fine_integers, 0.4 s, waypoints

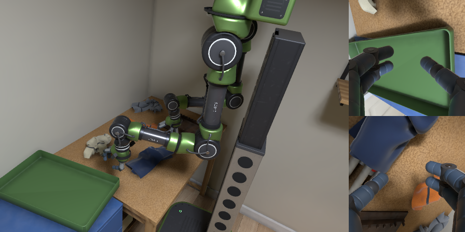R 333 -78 127, 37 3 -93, 87 34 35, 50, tips 0 -34 145, 12 33 146, -12 33 146. L 437 298 172, 52 -14 -84, -81 22 -54, 36, tips 0 27 145, 12 -26 146, -12 -26 147. Base. Camera -34 956 939, 25 -81 -52, -92 -37 13
33268,-7790,12669,16173,23218,3420,5019,0,-3420,14536,1151,3309,14640,-1151,3308,14639,43695,29780,17186,-16532,21654,-6397,3592,0,2717,14532,1151,-2581,14620,-1152,-2589,14670,0,0,0

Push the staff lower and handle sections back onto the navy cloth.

32433,-9591,12390,19353,21154,2964,5018,0,-3411,14535,1152,3311,14644,-1151,3313,14632,43693,29811,17176,-16533,21653,-6400,3600,0,2709,14536,1152,-2590,14613,-1152,-2630,14630,19,12,1
